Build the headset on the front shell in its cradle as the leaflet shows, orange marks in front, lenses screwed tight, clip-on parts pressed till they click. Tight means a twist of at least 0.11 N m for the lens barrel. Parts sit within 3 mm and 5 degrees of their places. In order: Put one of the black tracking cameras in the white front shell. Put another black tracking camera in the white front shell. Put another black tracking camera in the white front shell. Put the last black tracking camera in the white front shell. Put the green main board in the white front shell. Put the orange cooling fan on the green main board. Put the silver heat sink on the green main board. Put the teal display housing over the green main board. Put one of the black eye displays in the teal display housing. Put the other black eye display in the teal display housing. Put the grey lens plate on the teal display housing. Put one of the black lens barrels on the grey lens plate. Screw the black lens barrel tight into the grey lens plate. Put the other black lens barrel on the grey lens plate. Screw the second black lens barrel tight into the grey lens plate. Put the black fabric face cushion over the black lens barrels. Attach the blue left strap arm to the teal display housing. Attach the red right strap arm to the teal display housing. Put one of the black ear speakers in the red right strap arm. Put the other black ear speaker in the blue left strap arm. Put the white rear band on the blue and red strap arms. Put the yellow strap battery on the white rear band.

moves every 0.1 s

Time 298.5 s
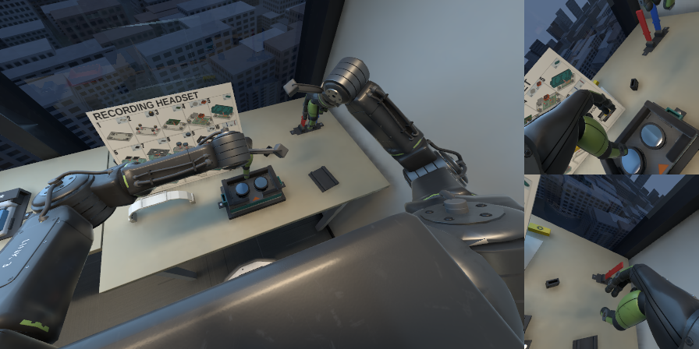C558 R537601366499600500500500600027t515526624i524568625m507567625r490540566l479539559e596589307 L488619337499600500496500400078t515500626i524405627m506407626r490460566l479461559e416579287 E480558

L499458498500532500500e476470500
L500458497500532500500
L502472492500532499500m500498500
L504497486500532499500i500499500
L504519484500532500500
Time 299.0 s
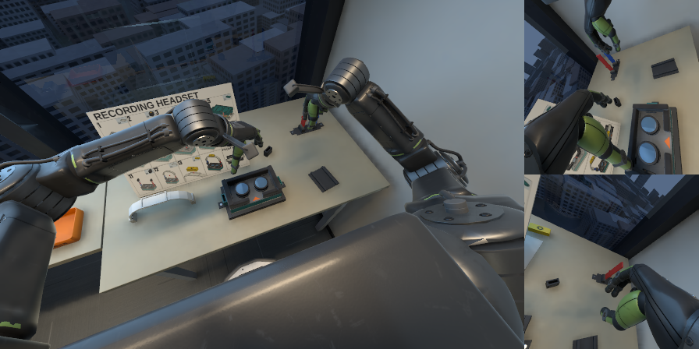C558 R537601366499600500500500600027t515526624i524568625m507567625r490540566l479539559e596589307 L489607334499600500439500420096t515512623i524394624m506393625r490460566l479461559e406569285 E480558

L504532485500532500500
L503534488500530500500
L502533489500527500500
L502527491500523500500
L502519493500517500500
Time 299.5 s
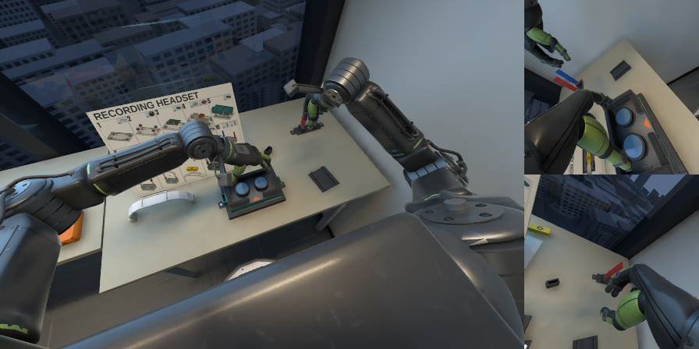C558 R537601366499600500500500600027t515526624i524568625m507567625r490540566l479539559e596589307 L491623328499600500410499457096t515512623i524394624m506394625r490460566l479461559e404575281 E480558

L501511495500510500500
L500505497500505500500
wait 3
Lt500501500i500499500
Lt500507497i499492496m500496497r500501505l500500502
Lt499514493i498484491m499487493r498491529l500501515
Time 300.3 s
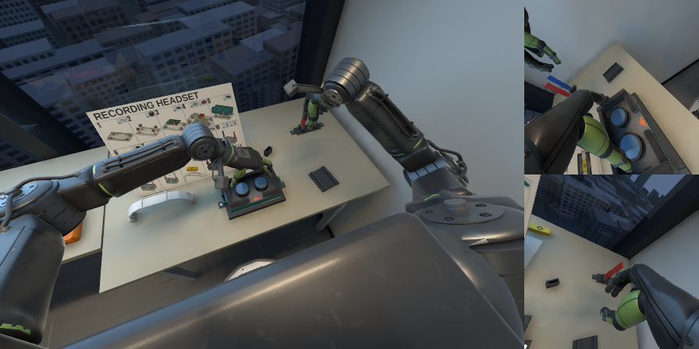C558 R537601366499600500500500600027t515526624i524568625m507567625r490540566l479539559e596589307 L492627327499600500406499466096t515515622i523392624m506393625r490460567l479461560e405577281 E480558

Lt500519487i498481487m498480487r496457548l497481540
Lt502517486i499482485m498482486r494420534l492439539
Lm499488490r496427511l488417508
Lt499504495r502458493l490436483
Lr503483492l499471479
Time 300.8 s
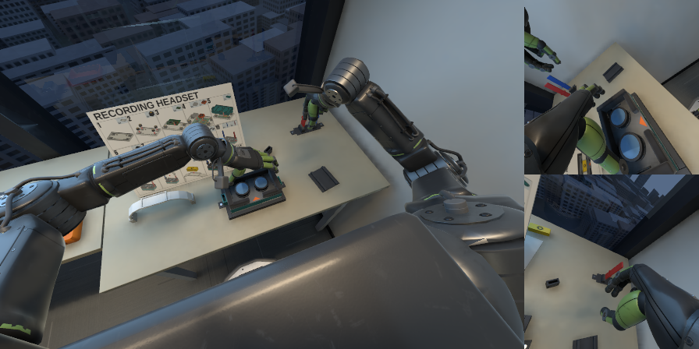C558 R537601366499600500500500600027t515526624i524568625m507567625r490540566l479539559e596589307 L492627327499600500406499466096t516536606i521371607m504370609r485379610l467383592e405577281 E480558

Lt499501500r503490494l502492491
L499502498501500499500t500499501m500501500r501497500l503500501
L499507497502500498500t500496504i499502502m500502501
L499511497502500498500t500499501i500501501m500501501
L499513498t500496503i500503502m500502501e500505498
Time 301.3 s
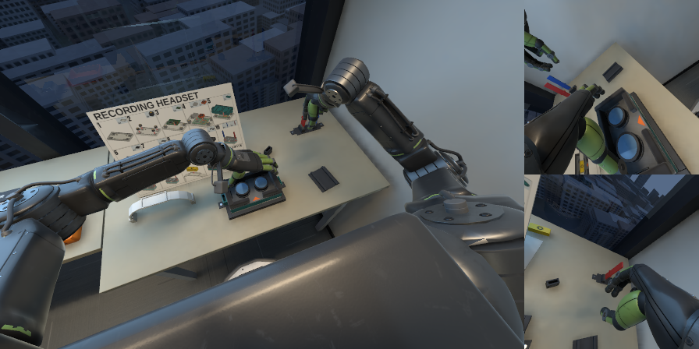C558 R537601366499600500500500600027t515526624i524568625m507567625r490540566l479539559e596589307 L491630327501600501406501466096t515534609i521372608m504371609r488373608l470379588e404579279 E480558

L499512499t500499501i500502502m500503502
L499509499t500498501i500501501m500501500
L500508499t500501500i500501501m500501502
L500509499t500497502m500500501
L499509498t500492505i500504502m500502501
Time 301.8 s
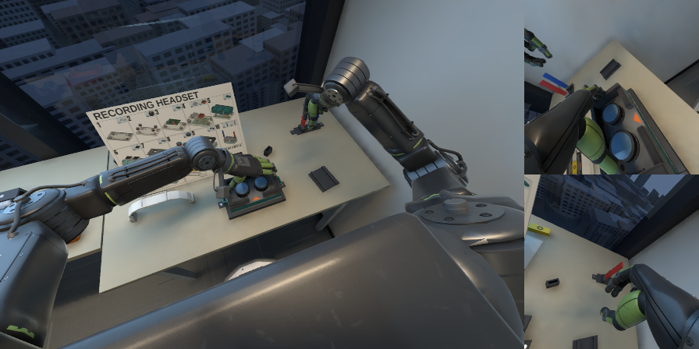C558 R537601366499600500500500600027t515526624i524568625m507567625r490540566l479539559e596589307 L492635327501600502406502466096t515534609i521374610m504372611r488373608l470379588e405581279 E480558

L497511498t500486508i500506503m500504501
L497513498
L497514498
L497514498
hold
hold
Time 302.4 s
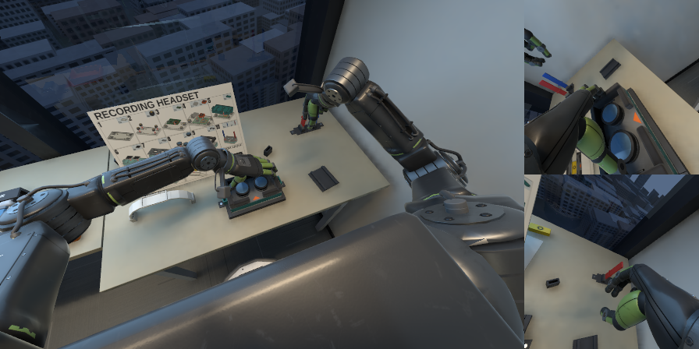C558 R537601367499600500500499600027t515526624i524568625m507567625r490540566l479539559e596589308 L492635328501600502406501466096t514533609i521376611m505372609r488373608l470379588e405581280 E480558

R496499513500508500500 L497507498
R492499528500516500500 L498501498
R488500545500525500500 L499500499t501492505i500502501m500503502r500499499l500498498
R488500555500532500500 L499501499t501500500i500497498m500499500r500498498l499497497
R496500558500535500500 Lt500505497i500494497m500497499r500497497l499497496
